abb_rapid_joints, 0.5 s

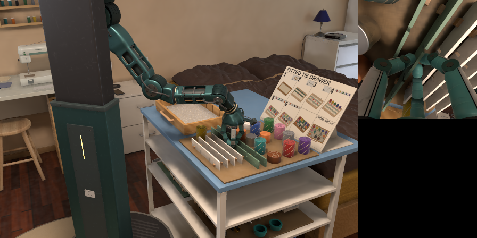R joints 85 28 66 27 -64 135, 167 -506 42, 0 0 -100, -70 71 0, 8, tips 0 -13 153, 11 6 153, -11 6 153. Torso joints 700. Base. Camera -1150 -758 724, 86 32 -39, 34 -94 -3
MoveAbsJ [85.2,28.5,66.0,27.1,-64.3,134.9], vmax, fine, tool0;
g_MoveTo 8.1;
Set_thumb [0.0,-12.6,153.3];
Set_index [10.6,6.1,153.2];
Set_middle [-10.6,6.1,153.3];
Set_torso [700.5];
Set_base [0.0,0.0,0.0];

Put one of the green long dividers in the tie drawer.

MoveAbsJ [85.2,28.4,65.9,27.1,-64.3,134.9], vmax, fine, tool0;
g_MoveTo 14.4;
Set_thumb [0.0,12.2,137.7];
Set_index [-18.8,-10.9,129.2];
Set_middle [20.4,-11.9,128.6];
